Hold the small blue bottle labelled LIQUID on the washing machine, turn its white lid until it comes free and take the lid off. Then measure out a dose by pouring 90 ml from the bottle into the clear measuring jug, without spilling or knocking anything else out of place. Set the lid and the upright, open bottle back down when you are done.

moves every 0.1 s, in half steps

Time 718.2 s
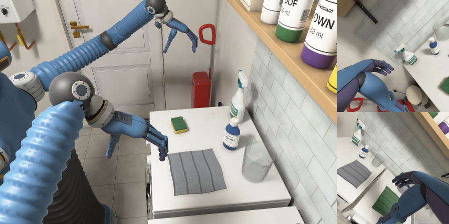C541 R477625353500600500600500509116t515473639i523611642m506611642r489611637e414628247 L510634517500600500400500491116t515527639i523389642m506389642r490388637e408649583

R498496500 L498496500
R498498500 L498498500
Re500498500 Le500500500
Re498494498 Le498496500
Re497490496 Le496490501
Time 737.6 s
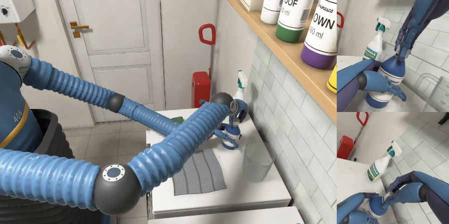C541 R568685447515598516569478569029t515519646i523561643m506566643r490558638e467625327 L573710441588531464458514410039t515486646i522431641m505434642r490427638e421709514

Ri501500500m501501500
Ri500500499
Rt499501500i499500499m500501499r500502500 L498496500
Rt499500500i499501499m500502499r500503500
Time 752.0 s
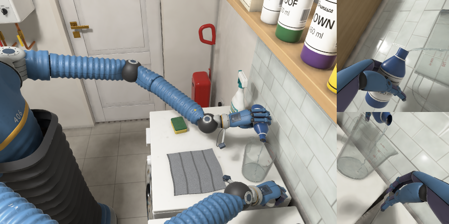C541 R590717371535593514587462533029t514518645i523559643m506565643r489557638e452645289 L596683438588542520453583530037t515486646i522433640m506434642r489427638e447660517

hold
Rm500487494r500499499
hold
hold
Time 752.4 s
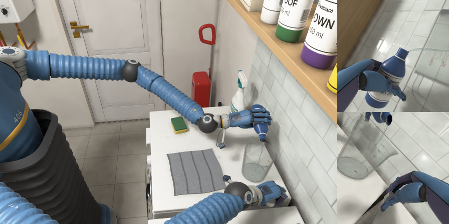C541 R590717371535593514587462533029t514519645i523559643m506565643r489556637e452645289 L596683437588542520453583530037t515486646i522433640m506434642r489427638e447660517

hold
hold
hold
hold
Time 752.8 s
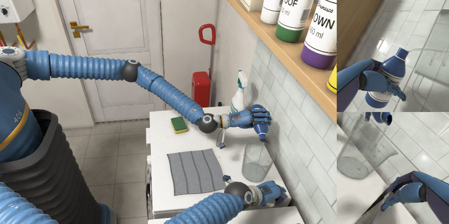C541 R590717371535593514587462533029t514519645i523559643m506565643r489556637e452645289 L596683437588542520453583530037t515486646i522433640m506434642r489427638e447660517

hold
hold
hold
hold
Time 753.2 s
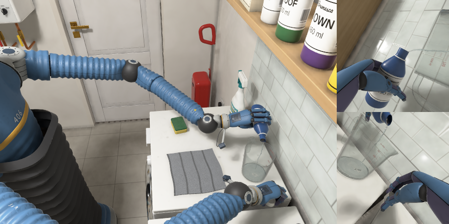C541 R590717371535593514587462533029t514519645i523559643m506565643r489556637e452645289 L596683437588542520453583530037t515486646i522433640m506434642r489427638e447660517

hold
L498492500504500499500
Ri498490496m500487493 L498492500508500498500
L496492501508500500500
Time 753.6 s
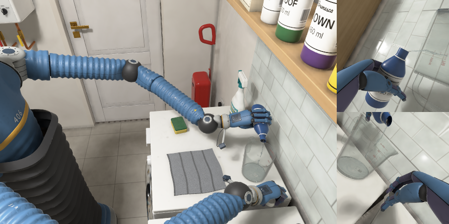C541 R590717371535593514587462533029t514518645i523559643m506565643r489556637e452645289 L597683437589541522454582533037t515486646i522433640m506434642r489427638e448660517

hold
L496492503502500500500
hold
hold
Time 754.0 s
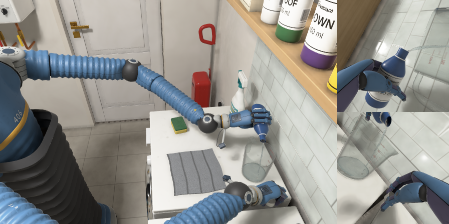C541 R590717371535593514587462533029t514518645i523559643m506565643r489556637e452645289 L597683438589540523454582535037t515486646i522433640m506434642r489427638e448659517

L496494501
hold
hold
hold
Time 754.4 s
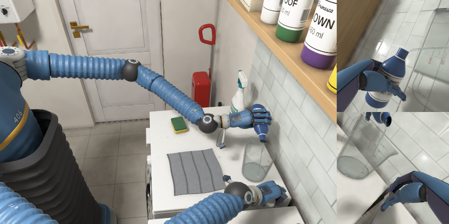C541 R590717371535593514587462533029t514518645i523559643m506565643r489556637e452645289 L596683437589540523454582535037t515486646i522433640m506434642r489427638e448659517

Ri499490496r500500501
hold
hold
Rr500501500
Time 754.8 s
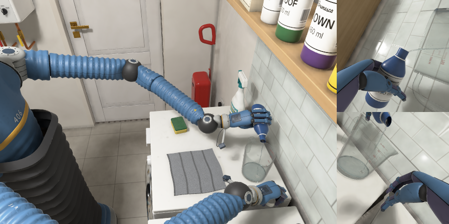C541 R590717371535593514587462533028t514518645i523559643m506565643r489557638e452645289 L596683437589540522454582535037t515486646i522433640m506434642r489427638e448659517

hold
hold
Ri499492497m500488494r501497498
L496494503496500501500
